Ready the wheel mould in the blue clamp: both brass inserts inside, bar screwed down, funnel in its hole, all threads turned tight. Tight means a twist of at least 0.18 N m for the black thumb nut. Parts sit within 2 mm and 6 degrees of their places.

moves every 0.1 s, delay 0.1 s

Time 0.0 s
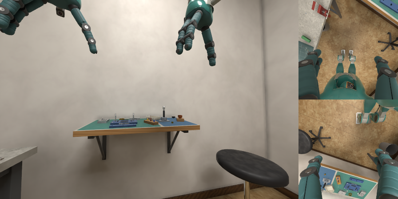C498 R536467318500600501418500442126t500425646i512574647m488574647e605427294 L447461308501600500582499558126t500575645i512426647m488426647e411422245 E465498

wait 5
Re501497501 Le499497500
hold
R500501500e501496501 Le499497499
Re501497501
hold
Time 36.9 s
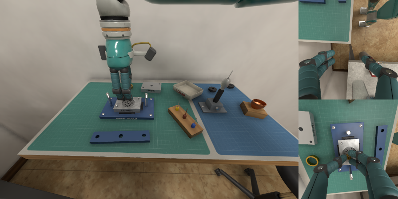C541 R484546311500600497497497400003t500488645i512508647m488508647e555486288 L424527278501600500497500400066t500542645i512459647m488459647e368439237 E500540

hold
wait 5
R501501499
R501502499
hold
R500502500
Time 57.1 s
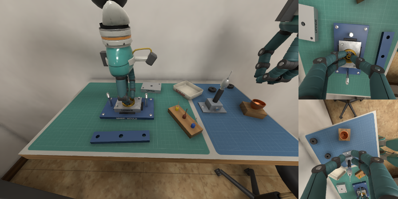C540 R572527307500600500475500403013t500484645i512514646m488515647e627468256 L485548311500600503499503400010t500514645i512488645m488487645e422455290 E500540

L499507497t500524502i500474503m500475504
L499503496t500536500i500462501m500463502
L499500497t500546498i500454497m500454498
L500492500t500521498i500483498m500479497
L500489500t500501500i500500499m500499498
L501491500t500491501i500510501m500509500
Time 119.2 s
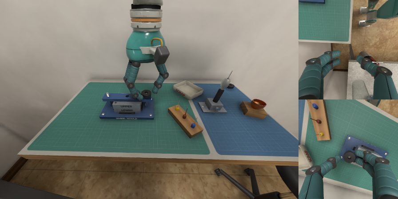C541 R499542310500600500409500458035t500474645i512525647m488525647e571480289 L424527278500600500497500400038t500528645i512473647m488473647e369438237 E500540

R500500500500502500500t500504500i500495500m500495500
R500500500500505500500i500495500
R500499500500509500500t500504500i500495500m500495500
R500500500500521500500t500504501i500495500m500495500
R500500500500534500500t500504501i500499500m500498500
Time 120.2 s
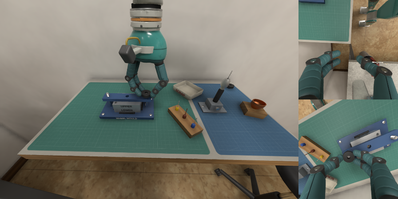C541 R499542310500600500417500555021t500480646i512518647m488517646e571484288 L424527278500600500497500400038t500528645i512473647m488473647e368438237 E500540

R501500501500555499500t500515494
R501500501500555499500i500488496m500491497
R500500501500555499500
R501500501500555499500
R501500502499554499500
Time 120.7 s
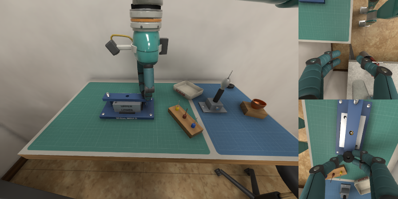C541 R499542310500600500495500600019t500480645i512517646m488516646e571488287 L424527278500600500497500400038t500528645i512473647m488473647e369438237 E500540

R501500502499554499500
R501500502500555499500
R501500502500555498500i500490497m500493498e497508497
R501500502500553498500
R501500502500548499500
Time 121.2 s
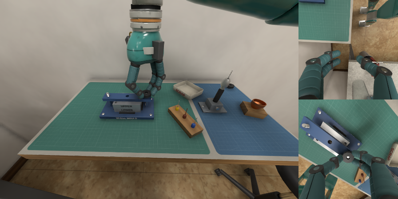C540 R499542310500600500587500549019t500480645i512516646m488516646e569495284 L424527278500600500497500400038t500528645i512473647m488473647e369438237 E500540

R502500502500541499500
R502500502500524499500
hold
hold
R502500502500500500500
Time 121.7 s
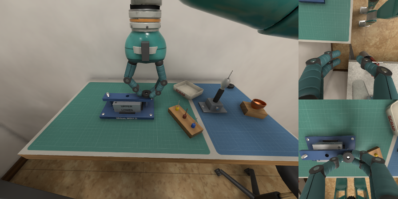C541 R499542310500600500600500502019t500480645i512517646m488516646e568498283 L424527278500600500497500400038t500528645i512473647m488473647e369438237 E500540

Rt500512495i500492497m500494498
R502499502t500504498i500497499m500498499
R502498502t500499500i500501500m500501500
R502497502t500498500i500502500m500502500
R501496502t500498500i500504500m500504500
R500495501t500497500i500505500m500505500
R500494500t500494499i500508500m500509500
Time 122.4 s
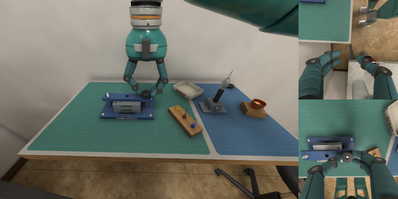C541 R499540310500600500600500502027t500475646i512520646m488519646e568497283 L424527278500600500497500400038t500528645i512473647m488473647e368438237 E500540

R500492500i500507500
R501490500500499500500t500498500
R509488503500496500500
R520487507500490500500e518487503
R534487512500478501500e533475504
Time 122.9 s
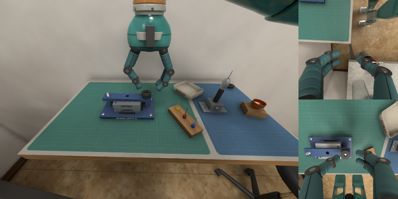C541 R502535311500600500600500506038t500472645i512527646m488527646e569495284 L424527278500600500497500400038t500528645i512473647m488473647e369438237 E500540

R544487516500467501500e543467502
R548487517500461501500e543468498
R548488517500457501500e539476494
R546490516501455501500e534483491
R543493515501455501500e529487490
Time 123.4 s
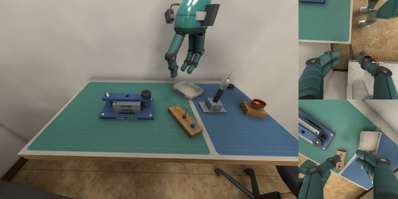C541 R529528321500600500568500573038t500472646i512527646m488527646e593479282 L424527278500600500497500400038t500528645i512473647m488473647e368438237 E500540

R543494515501455500500
R542496515500456500500
R541497515500456501500
R541499515501455501500
R541501515501455500500
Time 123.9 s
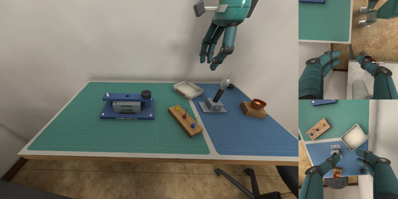C541 R552526329499600500490500600038t500472646i512527646m488527646e606474276 L424527278500600500497500400038t500528645i512473647m488473647e368438237 E500540

R543503516501455500500
R544506516501455500500e514493491
R544511516501455500500e512495492
R543518517501457501500e507505493
R542525516501459501500e504511494
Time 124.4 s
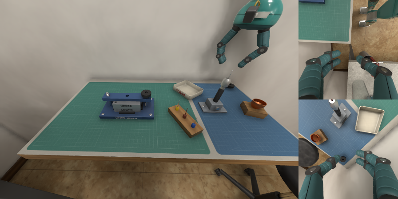C541 R576531338500600500420500560038t500472646i512527646m488527646e612473271 L424527278500600500497500400038t500528645i512473647m488473647e368438237 E500540

R536527513501466500500
R527526509501475499500
R516520506501486500500
R508514503501495500500
R503508501
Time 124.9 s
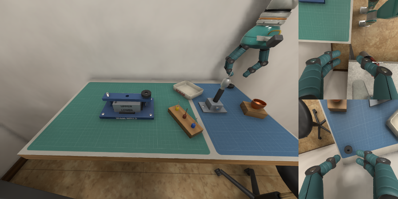C541 R589543342499600500403500524038t500472646i512527646m488527646e612478271 L424527278500600500497500400038t500528645i512473647m488473647e368438237 E500540

hold
hold
hold
hold
R499508500
R498517499
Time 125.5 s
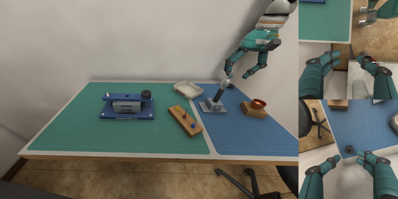C541 R590545342500600500403500524038t500472646i512527646m488527646e612479270 L424527278500600500497500400038t500528645i512473647m488473647e368438237 E500540

R498522498
R499520499
R500516499
R500511500
R500506500
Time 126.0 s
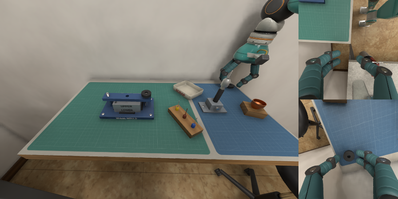C541 R589555341500600500403500524038t500472646i512527646m488527646e610484270 L424527278500600500497500400038t500528645i512473647m488473647e368438237 E500540

R500502500
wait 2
Rt500504500i500496500m500497500
Rt500505500i500495500m500496500
Rt500505500
Rt500505500i500495500m500496500
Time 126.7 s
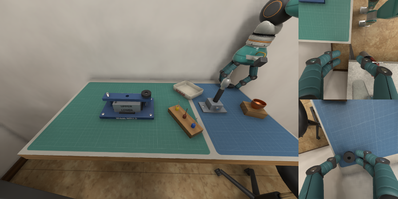C541 R589556341500600500403500524031t500476646i512523646m488524646e610484270 L424527278500600500497500400038t500528645i512473647m488473647e368438237 E500540

Rt500505500i500495500m500496500
Rt500505500m500496500
Rt500502500i500495500m500496500
Rt500500499i500501500m500496501
Rt500499500m500496501
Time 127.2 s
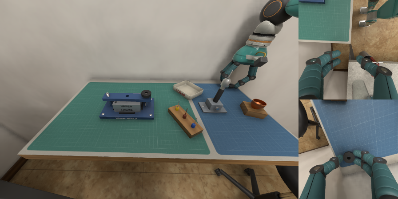C541 R589555341500600500403500524023t500480646i512520647m488519646e610484270 L424527278500600500497500400038t500528645i512473647m488473647e368438237 E500540

Rt500501499i500499499m500501500
Rt500507498i500494498m500498498
Rt500510497i500492498m500496498
Rt500508498i500494499
Rt500508497i500493498m500494498
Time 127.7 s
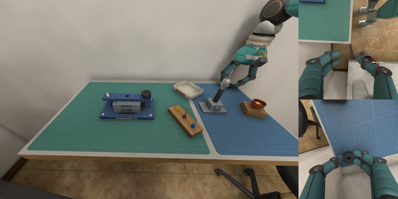C541 R589555341500600500403500524021t500481645i512519646m488519646e610484270 L424527278500600500497500400038t500528645i512473647m488473647e368438237 E500540

Rt500508497i500492498m500493498
Rt500509497i500491497
hold
Rm500493498 L499500500
R500499500 L491500500500498500500
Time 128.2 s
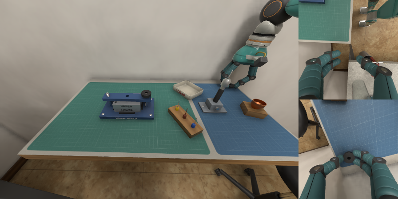C541 R589555341500600500403500524020t500481645i512519646m488518646e610484270 L424527278500600500497500400038t500528645i512473647m488473647e368438237 E500540

R500497500t500510497 L484500500500497500500
R499493500m500493498 L483500500500497500500
R498491500500499500500i500491497 L485500500500497500500
R491488497500497500500m500492497 L491500500
R481485494500493500500t500511496i500490497
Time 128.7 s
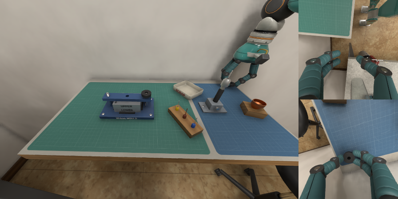C541 R588552341500600500403500523020t500481645i512519646m488518646e611482270 L416527278500600500502500400038t500528645i512473647m488473647e366439230 E500540

R467482491500485500500
R456481488500477500500
R449480486500471500500e492491509
R448480485500467500500t500512496i500490497e488490511
R447479485500464500500m500491497e484492513
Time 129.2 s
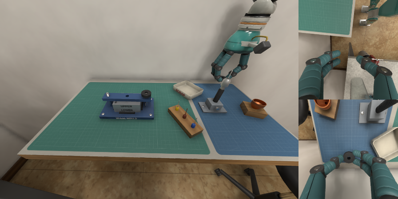C541 R567542335500600501401500484020t500481645i512518646m488518646e608478274 L416527278500600500502500400038t500528645i512473647m488473647e366439230 E500540

R448481485500463500500t500512495e481494514
R446484485499461501500e477495516
R446485485499460501500 L500500500
R445490485500459500500
R444495484500458501500
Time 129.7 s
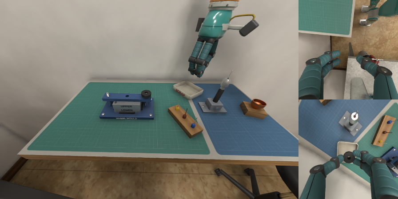C541 R537533327500600500438500422020t500482645i512519646m488518646e595475282 L416527278500600500502500400038t500528645i512473647m488473647e366439230 E500540

R444498484500458501500
R445500485500459501500
R444500485500460501500
R444500485501461501500
R443500484501463501500
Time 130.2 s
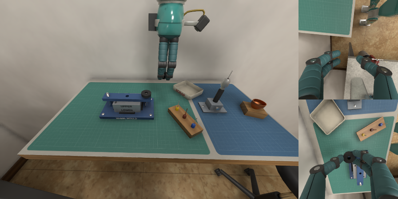C541 R506532319500600500511500401020t500482645i512519646m488518646e572476289 L416527278500600500502500400038t500528645i512473647m488473647e366439230 E500540

R444500484500465501500e452494504
R446501485500469501500
R446502485500472501500
R455506487500479501500
R464508490501487501500
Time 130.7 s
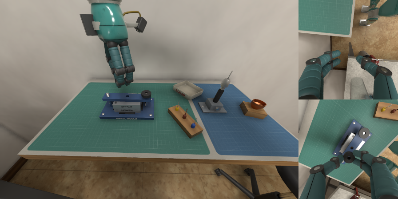C541 R476533311500600499566499425020t500482645i512519646m488518646e546474289 L416527278500600500502500400038t500528645i512473647m488473647e366439230 E500540

R478511495501494501500
R490512498
R497508499
R500503500500500500500
hold
